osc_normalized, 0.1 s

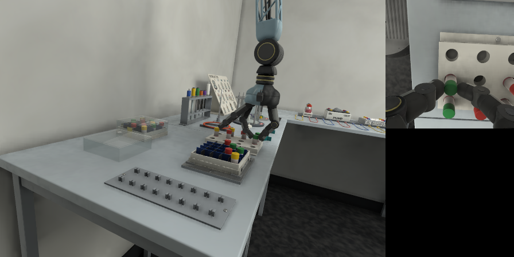R 460 -166 58, -1 0 -100, 100 1 -1, 15, tips 0 -19 176, 30 127 155, 0 20 176, -30 127 155. Camera 352 608 235, 41 -88 -23, -89 -44 9

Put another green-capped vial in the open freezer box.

[-0.001, 0.000, 0.087, 0.000, 0.000, 0.000, 1.00, 0.000, 0.000, 0.000, 0.000, 0.000, 0.000, 0.000, 0.000, 0.000, 0.000, 0.000, 0.000]
